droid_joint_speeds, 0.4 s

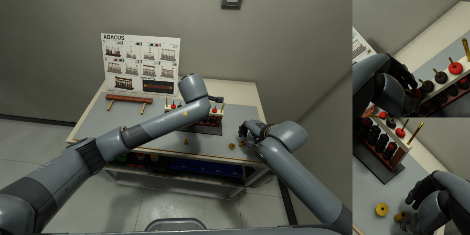R joints -19 47 -12 133 19 -64 34, 442 -295 73, 1 0 -100, 100 2 1, 27, tips 17 25 124, 25 68 125, 6 68 125, -13 40 66. L joints 46 13 -57 95 13 -85 62, 571 -90 138, 1 0 -100, -99 15 -1, 16, tips 16 -30 123, 25 -65 125, 6 -61 125, -13 -41 60. Torso joints 686. Camera 125 -2 634, 62 -2 -79, -3 -100 0

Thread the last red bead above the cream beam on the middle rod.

[0.00, 0.00, 0.00, 0.00, 0.00, 0.00, 0.00, 0.72, 0.000, 0.000, 0.000, 0.000, 0.000, 0.000, 0.000, 0.000, 0.000, 0.000, 0.000, 0.000, 0.07, 0.00, 0.11, 0.13, 0.08, -0.18, -0.07, 0.77, 0.000, 0.012, 0.001, 0.000, -0.013, 0.002, 0.000, -0.011, 0.001, 0.000, 0.000, 0.000, 0.000]
